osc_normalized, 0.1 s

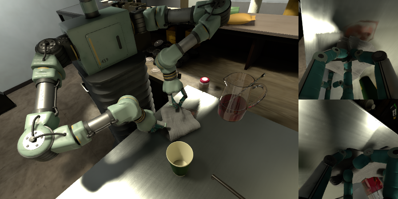R 384 -1 926, 0 43 -90, -9 90 43, 9, tips 0 0 146, 16 9 108, -16 9 109. L 377 143 970, 26 -2 -97, 56 82 13, 7, tips 0 12 143, 8 -5 143, -10 -7 143. Camera 769 -218 1519, -65 35 -68, 59 79 -15

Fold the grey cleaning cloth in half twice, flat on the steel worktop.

[0.000, 0.000, 0.000, 0.000, 0.000, 0.000, 0.78, 0.000, 0.000, 0.000, 0.000, 0.000, 0.000, 0.000, 0.000, 0.000, -0.007, -0.011, -0.020, 0.000, 0.000, 0.000, 0.84, 0.000, 0.000, 0.000, 0.000, 0.000, 0.000, 0.000, 0.000, 0.000]
